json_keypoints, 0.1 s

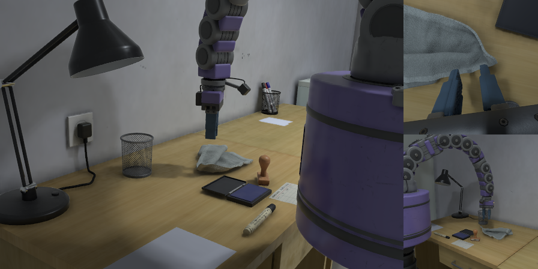R 533 -206 866, -1 0 -100, -45 89 1, 28. Camera -96 731 1172, 56 -79 -27, -81 -59 4
{"arm": {"points": [533.9, -206.5, 986.0, 543.4, -227.7, 865.9, 522.0, -185.0, 866.1]}}

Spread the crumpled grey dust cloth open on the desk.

{"arm": {"points": [550.2, -229.7, 980.3, 563.5, -249.7, 860.4, 536.3, -210.4, 860.3]}}
